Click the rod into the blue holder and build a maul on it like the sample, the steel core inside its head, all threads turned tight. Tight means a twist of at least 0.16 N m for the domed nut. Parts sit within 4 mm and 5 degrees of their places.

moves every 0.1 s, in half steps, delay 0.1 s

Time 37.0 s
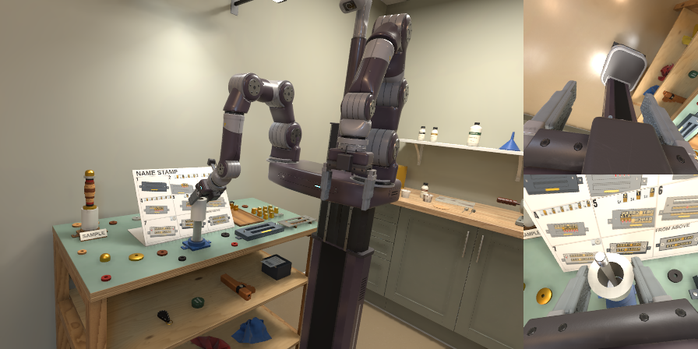C510 R445580526448567553572501570057e483473503 L555543428500600501419500559094e580433463

R502508501
R501508503
R501504503
R502500501
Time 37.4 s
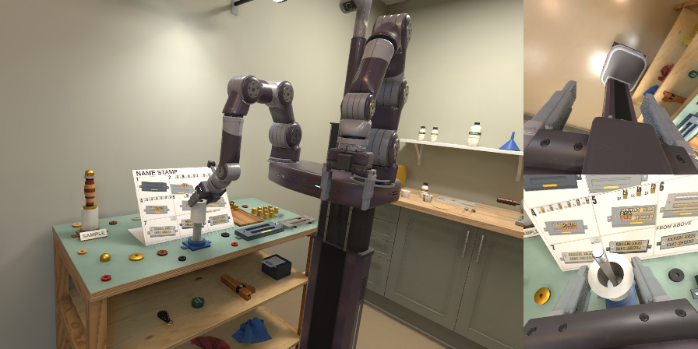C510 R445582526448567553572501570057e483475502 L555543428500600501419500559094e580433463

hold
hold
R502516501
R502536501
R502548501
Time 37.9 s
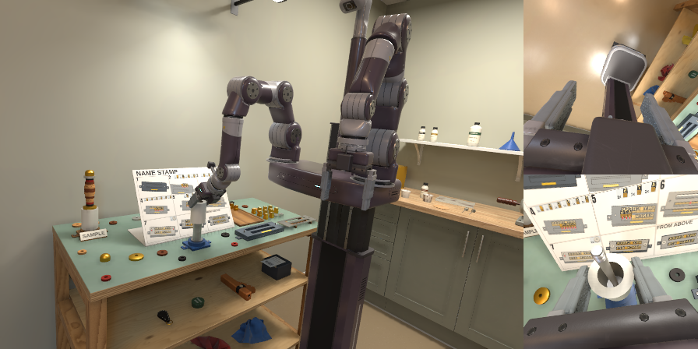C510 R445584526448567553572501570057e482476502 L555543428500600501419500559094e580433463

R500552500
R502550501
R504546502
R502534501
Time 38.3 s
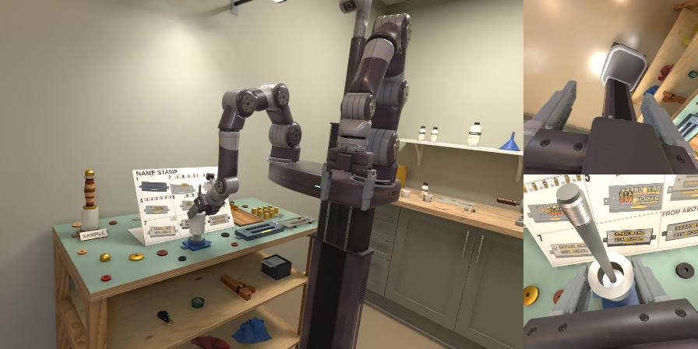C510 R445595526448567553572500570057e479487499 L555543428500600501419500559094e580433463

R502524501500500500515
R502512501
hold
hold
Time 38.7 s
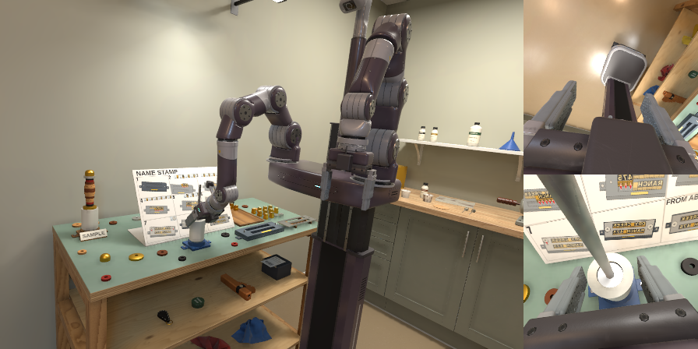C510 R445601526448567553572500570072e478493498 L555543428500600501419500559094e580433463

R504496500
R514484491
R523470478500498500494
R531456462
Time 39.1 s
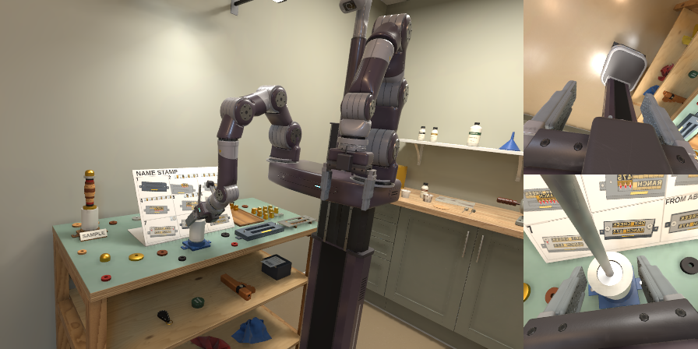C510 R446600525448567553572500570072e480492497 L555543428500600501419500559094e580433463

R529452450500498500500
R509466432498494495500
R482486418497490492500
R453508418495488488500
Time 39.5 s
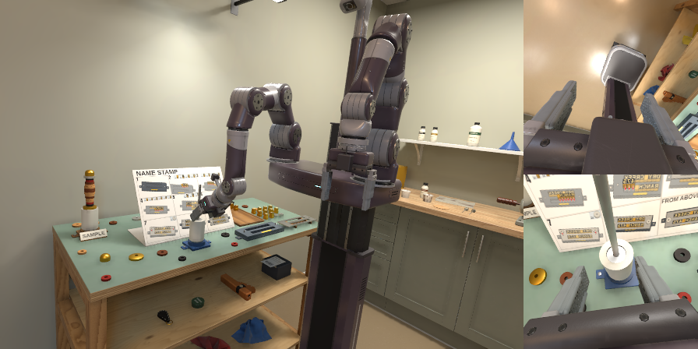C510 R451591514447568551569500572066e487484492 L555543428500600501419500559094e580433463

R434526429493488487500
R422536443492486489500
R416538453491486491500
R412538465490486493500
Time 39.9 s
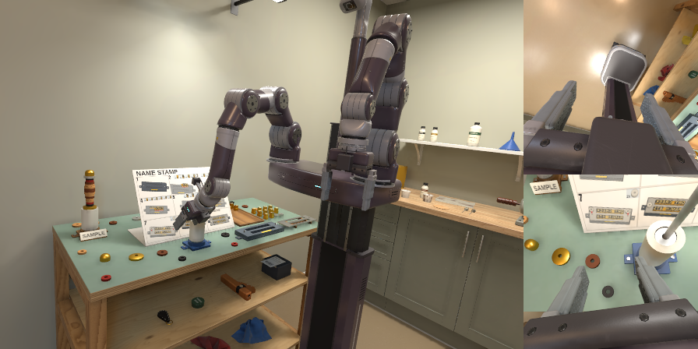C510 R438596499449574544563497578066e481487490 L555544428500600501419500559094e580433463

R408538474491486495500
R406540482494486499500
R407540487496488500500
R417536490496490503500
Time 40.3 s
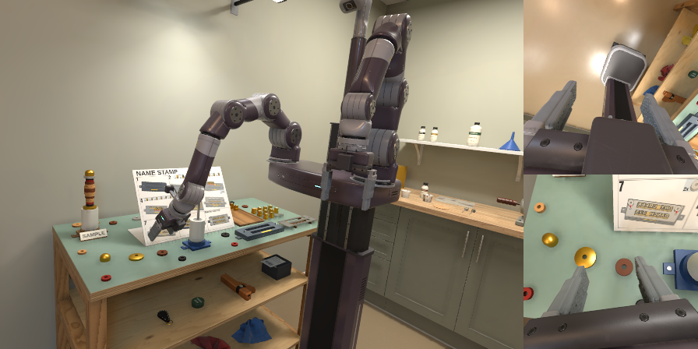C510 R419604492449578536555498583066e471497493 L555543428500600501419500559094e581433464

R428532491496492503500
R446526492
R463520494498498504500
R482512495
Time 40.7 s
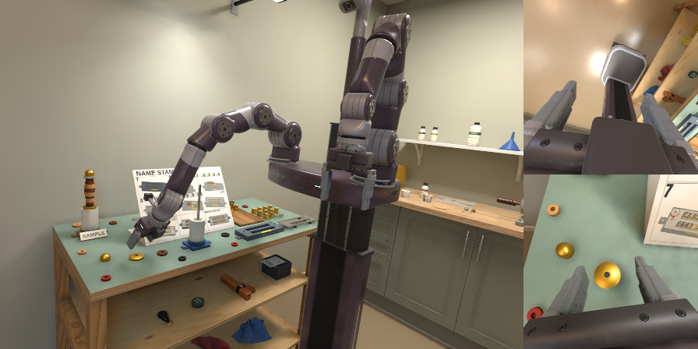C510 R403612490447578533552499586066e464508495 L555543428500600501419500559094e581433464

hold
hold
hold
R501516503
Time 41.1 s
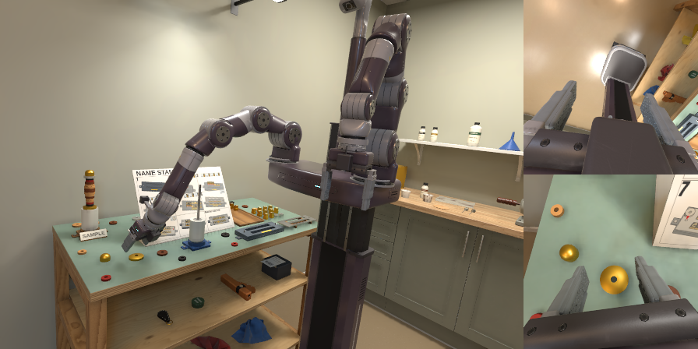C510 R401613490446578532551500586066e464511496 L555543428500600501419500559094e581433464

R499534502
R500538500
R502532501
R502518501
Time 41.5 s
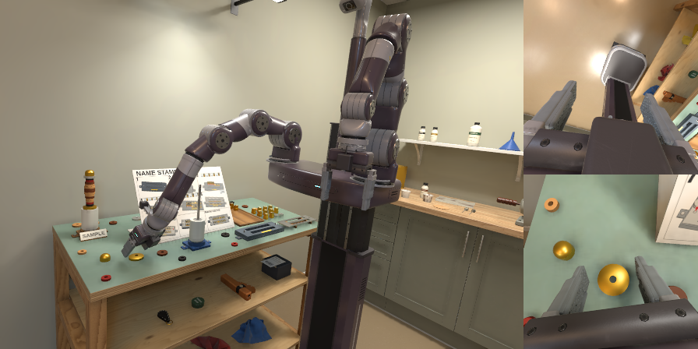C510 R401619490446578532551500586066e464517496 L555543428500600501419500559094e581433464

hold
hold
R504498502500500500460
R502498501500500500460
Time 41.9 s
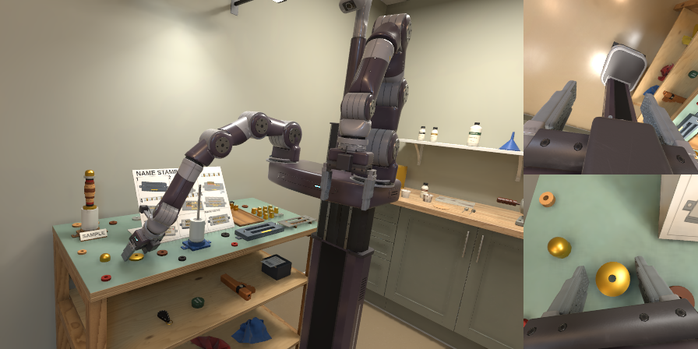C510 R401622490446578532551500586066e464520496 L555543428500600501419500559094e581433464

R502498501500500500460
R502500501500500500490
R502496501500500500490
R504478505500500500490
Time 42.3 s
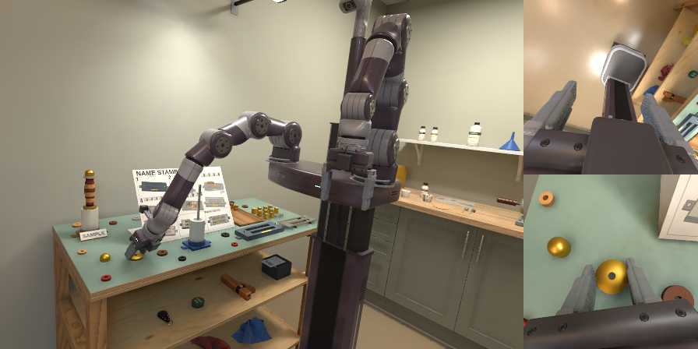C510 R401622490446578532551500586043e464520496 L555543428500600501419500559094e580433464

R507456508501500498500
R520440522501500494500
R532434537502502488500
R538424552502504488500
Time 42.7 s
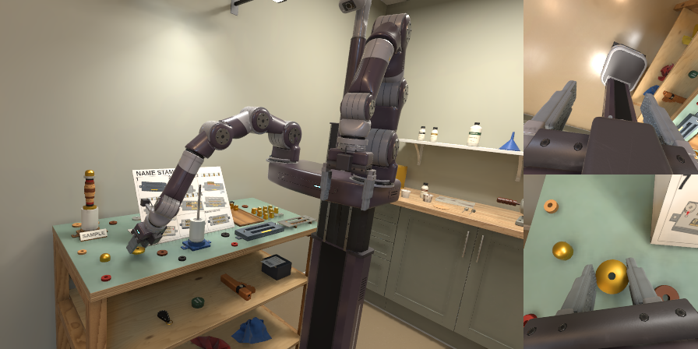C510 R402614491447579532551499586043e463511496 L555544428501600501419500559094e581433464

R539416559504506488500
R534412561506506494500
R529408561505506498500
R530406559505508503500
